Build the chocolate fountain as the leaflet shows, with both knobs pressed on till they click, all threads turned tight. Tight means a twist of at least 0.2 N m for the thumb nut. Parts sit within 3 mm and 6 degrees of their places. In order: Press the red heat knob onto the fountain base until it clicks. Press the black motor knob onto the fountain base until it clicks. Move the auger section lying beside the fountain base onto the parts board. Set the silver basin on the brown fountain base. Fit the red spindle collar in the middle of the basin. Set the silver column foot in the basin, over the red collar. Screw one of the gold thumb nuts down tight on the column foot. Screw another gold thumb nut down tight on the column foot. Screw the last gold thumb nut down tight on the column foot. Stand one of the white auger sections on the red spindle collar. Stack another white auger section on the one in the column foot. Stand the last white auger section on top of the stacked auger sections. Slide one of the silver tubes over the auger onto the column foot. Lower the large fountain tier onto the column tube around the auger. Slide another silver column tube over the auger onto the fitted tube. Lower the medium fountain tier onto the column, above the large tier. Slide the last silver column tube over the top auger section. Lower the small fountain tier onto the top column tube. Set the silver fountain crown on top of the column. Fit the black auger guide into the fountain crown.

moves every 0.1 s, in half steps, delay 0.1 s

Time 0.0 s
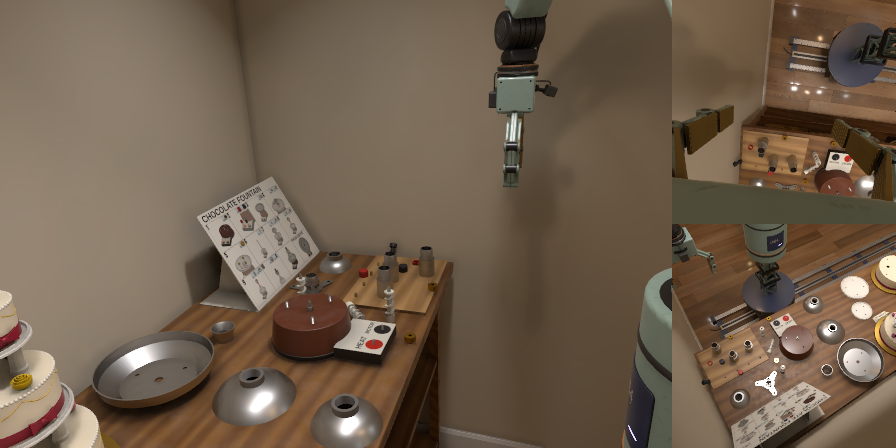C519 R601583557500600500463500407176e610406484

hold
R500504500
R500516500e500514500
R500530500e500530498
R500544498e500544500
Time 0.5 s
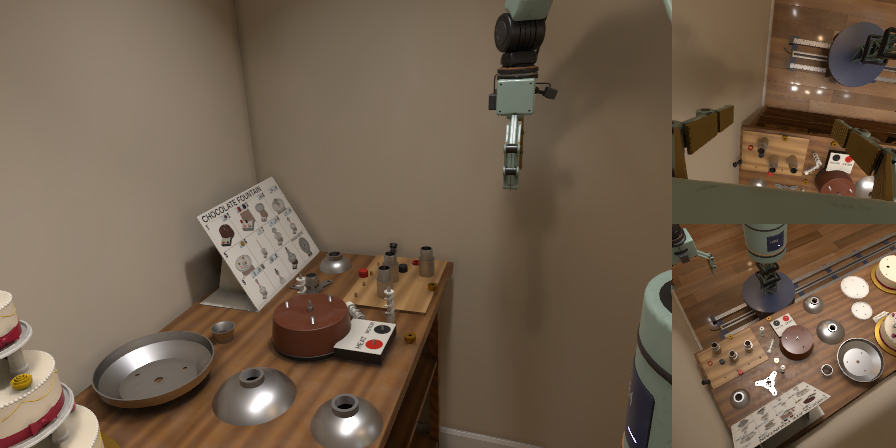C519 R601587557500600500463500407176e610409485

R500552500e499548504
R500552500e499548504
R500548500e500546502
R500542500e500542498
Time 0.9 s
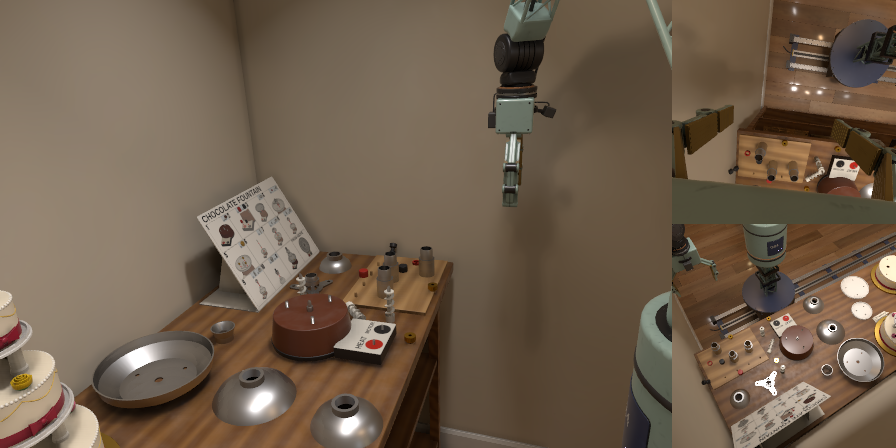C519 R601597557500600500463500407176e610419486

R500544500e500544500
R500542500e500542498
R500542500e500542498
R500542500e500542498
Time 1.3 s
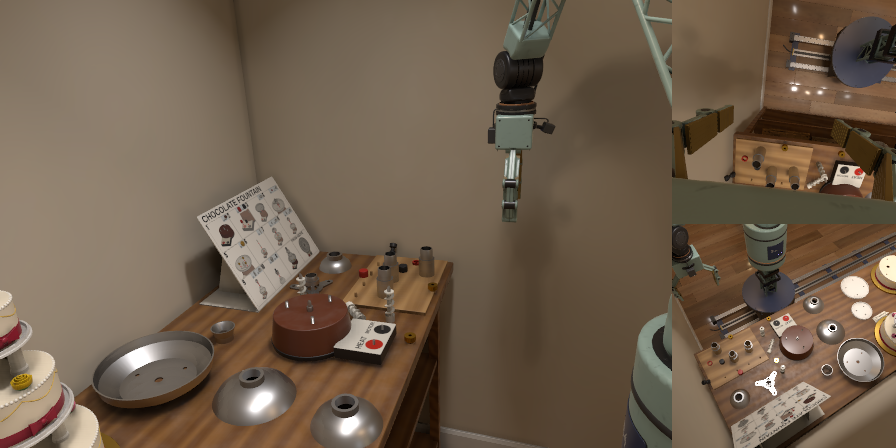C519 R601606557500600500463500407176e610428485

R500544500e500544500
R500538500e501540496
R500526500e502534489
hold
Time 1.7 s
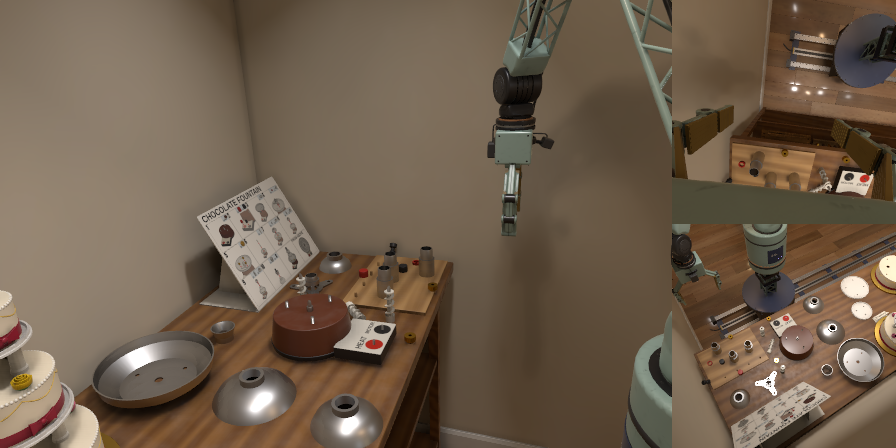C519 R601614557500600500463500407176e610435485

R500502500
hold
hold
hold
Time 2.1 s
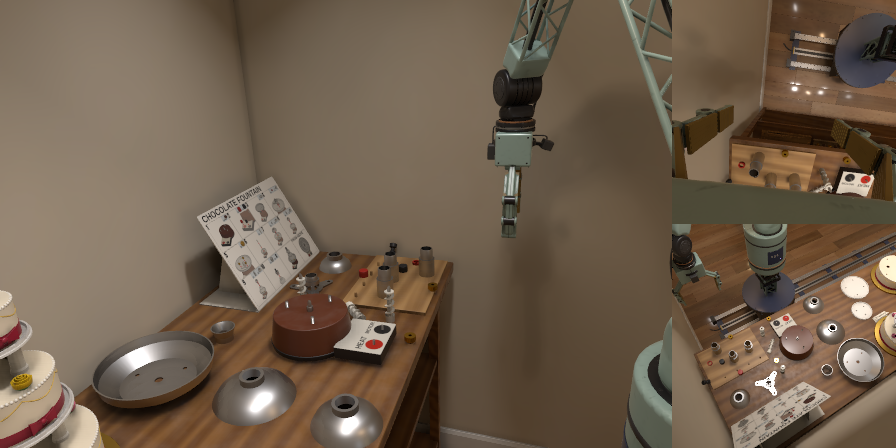C519 R601614557500600500463500407176e610437484

R491488504500500500460
R477478509500500500460
R453476520500498500460
R431486531
